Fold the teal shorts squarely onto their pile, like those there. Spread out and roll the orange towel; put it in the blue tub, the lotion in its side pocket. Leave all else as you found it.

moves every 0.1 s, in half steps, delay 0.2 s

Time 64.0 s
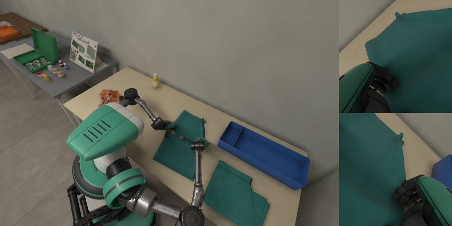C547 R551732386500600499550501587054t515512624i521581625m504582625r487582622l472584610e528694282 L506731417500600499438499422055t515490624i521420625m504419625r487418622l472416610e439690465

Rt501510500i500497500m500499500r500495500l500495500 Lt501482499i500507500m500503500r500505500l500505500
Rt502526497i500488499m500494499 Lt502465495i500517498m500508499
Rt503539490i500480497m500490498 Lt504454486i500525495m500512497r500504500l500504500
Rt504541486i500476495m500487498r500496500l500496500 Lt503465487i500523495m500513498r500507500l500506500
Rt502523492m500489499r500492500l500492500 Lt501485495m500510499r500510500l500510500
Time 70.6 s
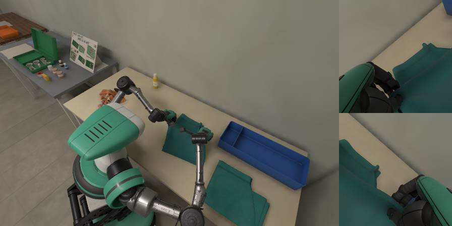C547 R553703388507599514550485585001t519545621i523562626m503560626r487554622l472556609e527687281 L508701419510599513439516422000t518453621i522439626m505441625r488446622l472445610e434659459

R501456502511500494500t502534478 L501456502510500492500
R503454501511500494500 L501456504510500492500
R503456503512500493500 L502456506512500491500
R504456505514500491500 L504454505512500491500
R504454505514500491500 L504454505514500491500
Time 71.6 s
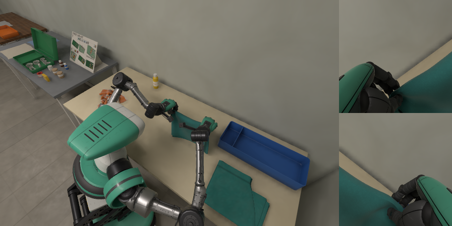C547 R556679391520592535547460579001t519545621i523562626m503560626r487553622l472555609e527684280 L510678422525591532443540428000t518453620i522439626m505441625r488446622l472445610e431650455

R502452506516500492500e498488501 L504454505514500491500
R504456505514500493500 L504454505514500491500
R506454504514500491500 L504454505513500489500
R504458505514500491500 L504458505511500490500
R501472504 L501472504506500494500
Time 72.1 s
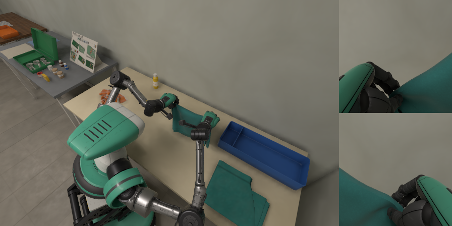C547 R557667393527585546543447573000t519546621i523562626m503560626r487553622l472555609e526683280 L512666424532585542448553434000t518453620i522439626m505441625r488446622l472445610e429646453

R499488503504500499500 L501488502503500497500
hold
hold
R499500498
L497498499
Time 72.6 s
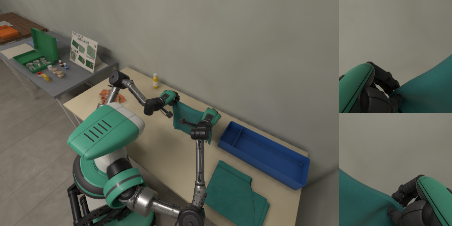C547 R558664394529582549542443571000t519546621i523562626m503560626r487553622l472555609e527682280 L512663425535582545449557435000t518453620i522439626m505441625r488446622l472445610e428645452

B500496500
B499489500
B499481500
B499474500
B498467500
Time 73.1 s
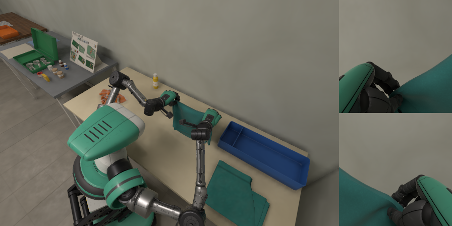C547 R559664391529582549542443571000t519546621i523562626m503560626r487553622l472555609e528682277 L514663422535582545449557435000t518453620i522439626m505441625r488446622l472445610e430645449

B497460500
B497454500
B498448501
B497443501
B497439500
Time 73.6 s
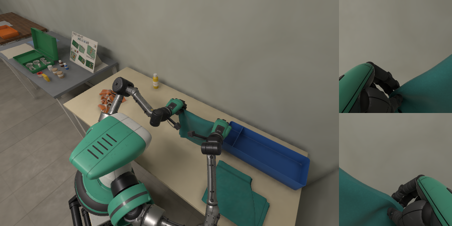C547 R569664372529582549542443571000t519546621i523562626m503560626r487553622l472555609e539682258 L524663402535582545449557435000t518453620i522439626m505441625r488446622l472445610e440645430

B496436500
B497434500
B496432500
B496432500
B496433501
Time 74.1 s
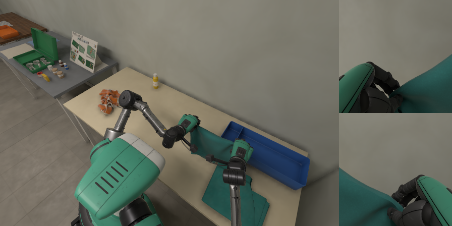C547 R585664342529582549542443571000t519546621i523562626m503560626r487553622l472555609e555682229 L540663373535582545449557435000t518453620i522439626m505441625r488446622l472445610e456645401

B497435500
B497438500
B497442500
B497446500
B497451500
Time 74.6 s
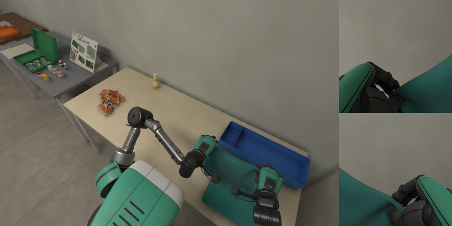C547 R601664313528582549542443571000t519546621i523562626m503560626r487553622l472555609e570682200 L556663344535582545449557435000t518453620i522439626m505441625r488446622l472445610e472645372

B498457500
B498464500
B499471500
B499479501
B499486500
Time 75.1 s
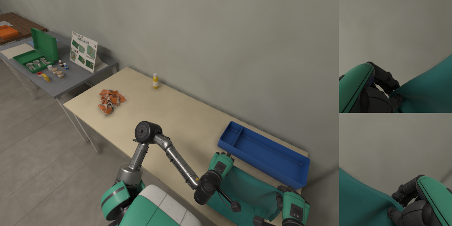C547 R611664295528582549542443571000t519546621i523562626m503560626r487553622l472555609e580682182 L566663325535582545449557435000t518453620i522439626m505441625r488446622l472445610e482645353

hold
hold
hold
hold
hold
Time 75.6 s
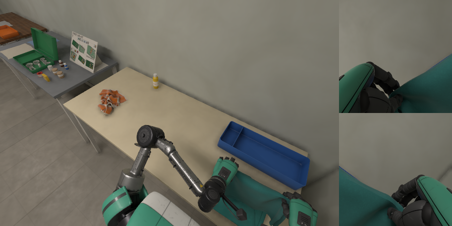C547 R613664292528582549541443571000t519546621i523562626m503560626r487553622l472555609e582682178 L567663323535582545449557435000t518453620i522439626m505441625r488446622l472445610e483645350

hold
hold
hold
hold
hold
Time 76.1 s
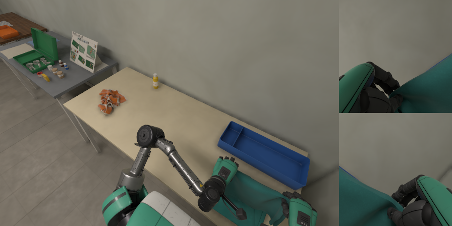C547 R613664292528582549542443571000t519546621i523562626m503560626r487553622l472555609e582682178 L567663323535582545449557435000t518453620i522439626m505441625r488446622l472445610e483645350

hold
hold
hold
hold
hold
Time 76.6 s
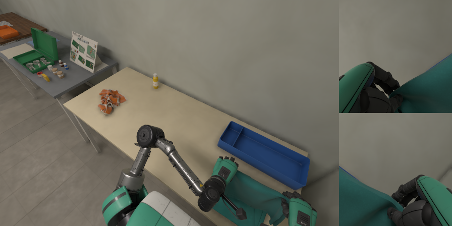C547 R613664292528582549542443571000t519546621i523562626m503560626r487553622l472555609e582682178 L567663323535582545449557435000t518453620i522439626m505441625r488446622l472445610e483645350

hold
hold
hold
R505498513 L505498513
R511496526 L511498526
R515496535 L516498532
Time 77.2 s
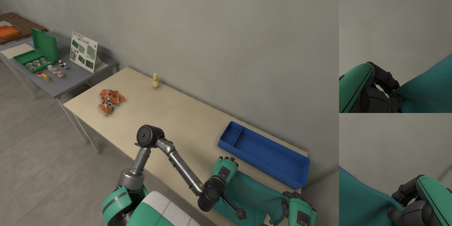C547 R613664292528582549542443571000t519546621i523562626m503560626r487553622l472555609e582682179 L567663323535582545449557435000t518453620i522439626m505441625r488446622l472445610e483645350

R517496536502500499500 L517496534501502497500
R523496539 L523496540
R529498545503500497500 L530498547
R535498549 L535500549502500499500e499510509
R537500550 L537500548503500497500e500508506
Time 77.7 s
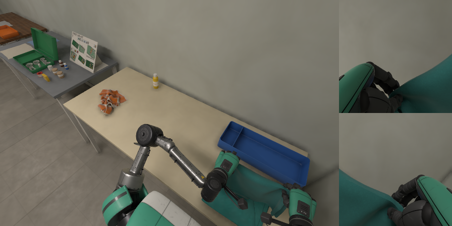C547 R618663301528582550541443571000t519546621i523562626m503560626r487553622l472555609e585682189 L573662332536582545449557436000t518453620i522439626m505441625r488446622l472445610e482649354

R535496549 L535498549e500508506
R535498549504500499500 L535498549
R535498549 L536498551501500497500
R537500548 L536498551503500497500
R535498549503502497500 L535498549
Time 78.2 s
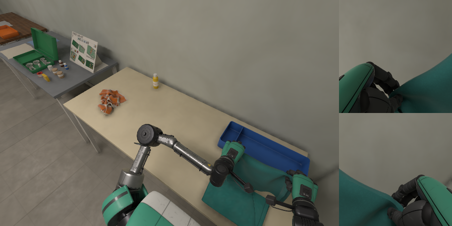C547 R627663315529581551540441570000t519546621i523562626m503560626r487553622l472555609e587681203 L582662345536581546450559436000t518453620i522439626m505441625r488446622l472445610e483651356

R534496547 L534498547
R527498539 L527500539501500497500e506502498
R521500529504500499500e496492529 L519502529503500497500e504502499
R517504524 L516502522
R516500522 L516502520
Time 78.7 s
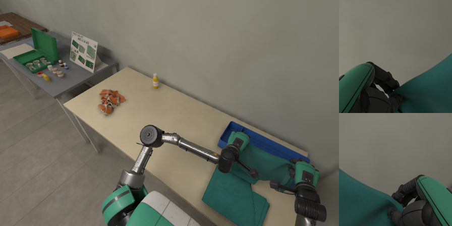C547 R636664327530580552540440569000t519546621i523562626m503560626r487553622l472555609e586679215 L591663357537580547451560437000t518453620i522439626m505441625r488446622l472445610e485654356

R515504524502500499500 L517504524502500499500
R515506522 L515506522
R509514514504500499500 L509514514501500497500
R501520504 L501520504
R499524496 L497524497503500497500
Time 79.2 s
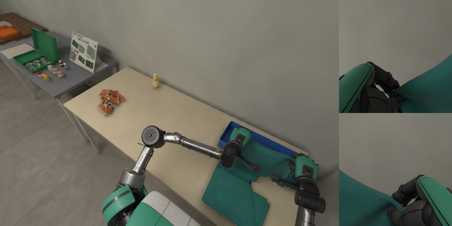C547 R640666333530579553540439569000t519546621i523562626m503560626r487553622l472555609e585679221 L595665363537579548451561438000t518453620i522439626m505441625r488446622l472445610e486656357

R499526496501500497500 L497526497
R497526499 L497528499
R499528498502500499500 L497528499e497504503
R495524493 L495524493502500499500
R491522488502500499500 L491522488
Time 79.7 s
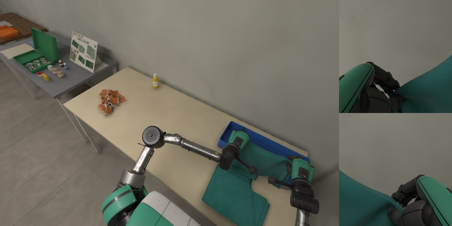C547 R641673333531578554539437568000t519546621i523562626m503560626r487553622l472555609e586684218 L595672363539578549452563439000t518453620i522439626m505441625r488446622l472445610e486659358

R489520487 L489520487
R489522487 L489522487
R489524487e502510476 L489522487
R491522486502500499500e502510476 L491524486502500499500
R489522487e502510476 L489522487
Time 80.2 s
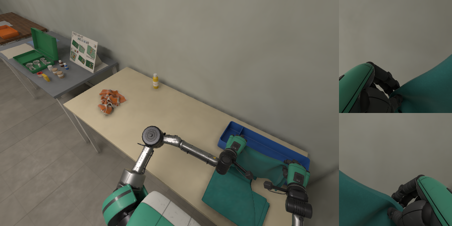C547 R639679330532577555539437567000t519546621i523562626m503560626r487553622l472555609e587688212 L593678361539577550452563439000t518453620i522439626m505441625r488446622l472445610e485660359

R490524489 L490524489
R495512493 L494514494
R497502497
hold
hold
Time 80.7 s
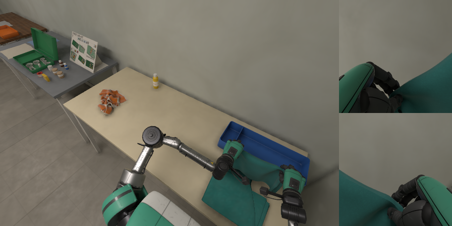C547 R637684328532577556539436566000t519546621i523562626m503560626r487553622l472555609e588690208 L592683358539577551452564440000t518453620i522439626m505441625r488446622l472445610e485661360

hold
hold
R500496500 L499496498
hold
R499496498
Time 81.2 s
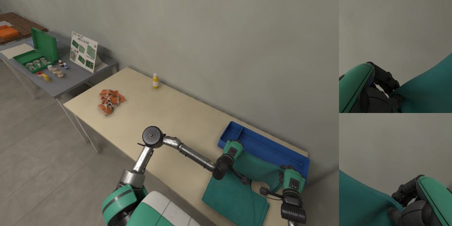C547 R637684328532577556539436566000t519546621i523562626m503560626r487553622l472555609e588690208 L592683358539577550452564440000t518453620i522439626m505441625r488446622l472445610e485661360

hold
hold
hold
hold
hold
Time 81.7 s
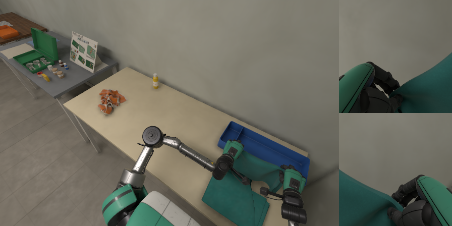C547 R637684328532577556539436566000t519546621i523562626m503560626r487553622l472555609e588690208 L592683358539577550452564440000t518453620i522439626m505441625r488446622l472445610e485661360

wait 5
R501480502502500499500 L501480502501500497500
R503462503503500497500 L501462504503500497500
R502450506503500497500 L502452506503500497500
R502452506504500499500 L504454505503500497500e499484492
R504454505504500499500 L504454505503500497500e497480491
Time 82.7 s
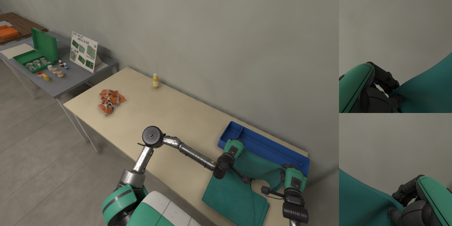C547 R638679328533576556538435566000t519546621i523562626m503560626r487553622l472555609e587688210 L592678359540576551453565441000t518453620i522439626m505441625r488446622l472445610e485660360

R504454505504500499500 L504454505503500497500
R504452505505500496500 L503452503503500497500
R504452505 L504452505504500494500
R506452511505500496500i496471487 L506452511505500496500
R510450516505500496500 L511452517505500496500
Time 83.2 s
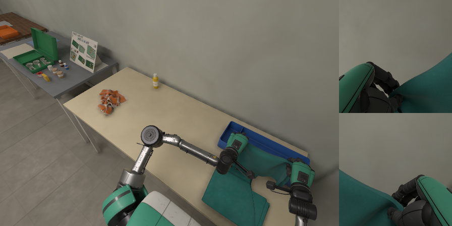C547 R639667330534573559537432563000t519546621i523563626m503560626r487553622l472555609e587683214 L593666360542574553455568442000t518453620i522439626m505441625r488446622l472445610e485656357

R511450519507500495500 L513450519505500496500
R512450517508502497500 L512450517506500494500e502484489
R512450517508502497500 L512450517506500494500
R512452517505500496500 L511452517507500495500
R514468520505500496500 L514468520505500496500
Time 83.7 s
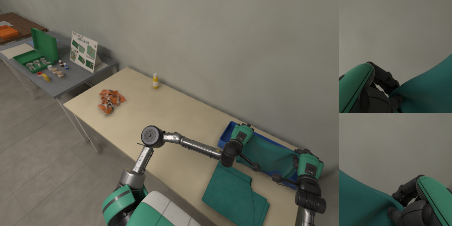C547 R642655334536570562535428560000t519546621i523562627m503560626r487553622l472555609e584678223 L597654365545570556457572445000t518453620i522439626m505441625r488446622l472445610e486653355

R516484522505500496500 L515484522505500496500
R517492524505500496500 L517494524505500496500
R516492522506500498500 L516494522
R515492522506500498500 L515492522503500497500
R514494520505502496500 L514494520504500494500
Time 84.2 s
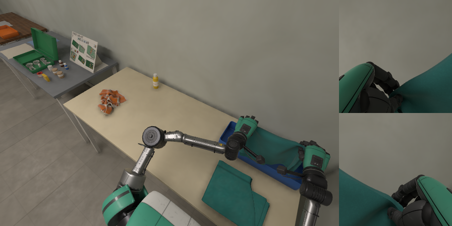C547 R646649340538566565533425557000t519546621i523562627m503560626r487553622l472555609e580674232 L601649371546566559459575448000t518453620i522439626m505441625r488446622l472445610e488654354

R509504514 L509504514
R505514507 L504514505
R503520501 L500518500
R500518500 L500518500e495502504
R500518500 L498520501e497502503
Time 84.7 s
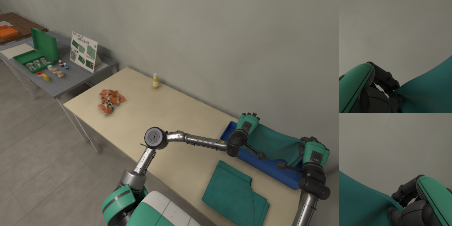C547 R649651344539564566532423555000t519546621i523563627m503560626r487553622l472555609e579675237 L604650374548564560461577449000t518453620i522439626m505441625r488446622l472445610e490656355

R500516500 L498518501500500500500e497502503
R500514500 L498512501
hold
hold
hold
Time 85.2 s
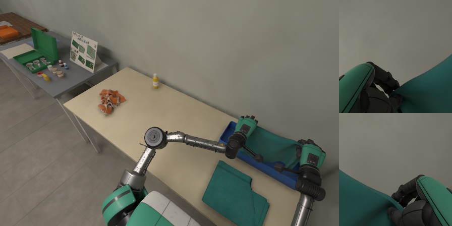C547 R649655344539564566532423555000t519546621i523563627m503560626r487553622l472555609e580677235 L604654375548564560461577449000t518453620i522439626m505441625r488446622l472445610e489656355

hold
hold
L499498498
R497496497
hold
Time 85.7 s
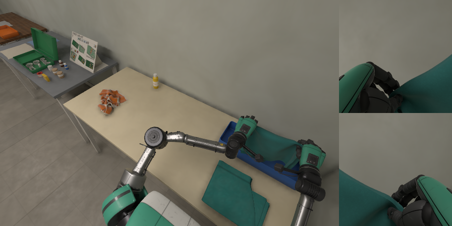C547 R649655344539564566532423555000t519546621i523563627m503560626r487553622l472555609e580677235 L604654375548564560461577449000t518453620i522439626m505441625r488446622l472445610e489656355

hold
R498498501
hold
hold
R495506493 L494508494
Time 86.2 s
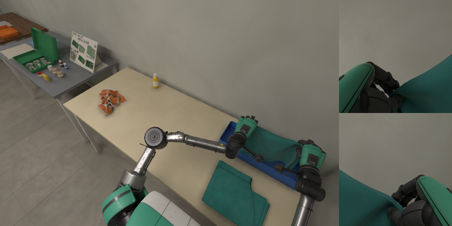C547 R649655344539564566532423555000t519546621i523563627m503560626r487553622l472555609e580677235 L604654375548564560461577449000t518453620i522439626m505441625r488446622l472445610e489656355

R488518485501498502500e517514464 L488520485
R486530480 L484530480501500502500
R484532478 L484530480
R482532481 L484530480
R482528479 L484528478
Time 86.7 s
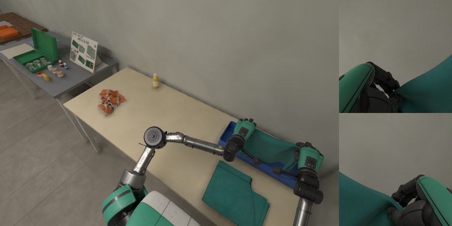C547 R647660342538564566532423555000t519546621i523563627m503560626r487553622l472555609e584681227 L602659372548564560460577450000t518453620i522439626m505441625r488446622l472445610e488657357

R484526478 L483526476
R483526476 L483526476
R483526476 L484528478e489498504
R483528476 L482528479e491498503
R484528478 L481526477
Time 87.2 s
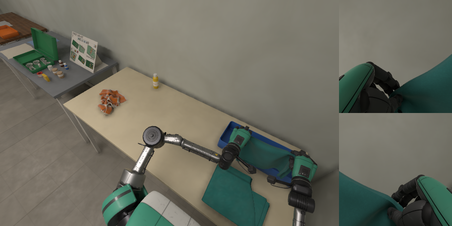C547 R643667336538564567532423555000t519546621i523563627m503560626r487553622l472555609e586688218 L598667366548564560460577450000t518453620i522439626m505441625r488446622l472445610e486659359

R482526479 L483526476
R482526479 L484524478
R484522478 L484522480
R486520480 L484522480
R484520480 L484522478
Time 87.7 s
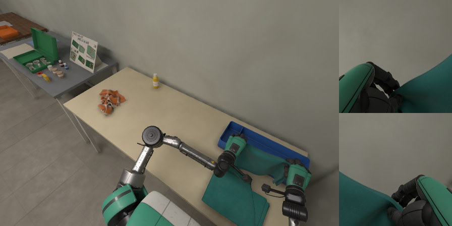C547 R639675331538564567532423555000t519546621i523563627m503560626r487553622l472555609e587694210 L594674361548564560461577450000t518453620i522439626m505441625r488446622l472445610e485660360

R484522480 L484520480
R486522480e500510470 L484520480
R484520478 L484520478
R483520476 L483522476e498498501
R481522477 L482520475
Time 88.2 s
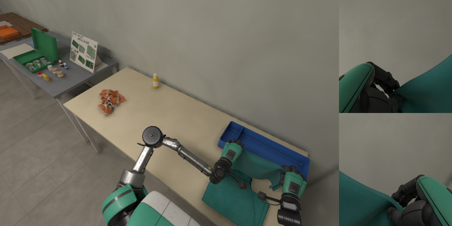C547 R635681325538564567532423555000t519546621i523563627m503560626r487553622l472555609e587698203 L590680356548564561460577450000t518453620i522439626m505441625r488446622l472445610e485662360

R480522475 L482520475
R482522475 L481522477499500503500
R483522476 L481522477
R481522477 L480520475
R480522475 L480522475
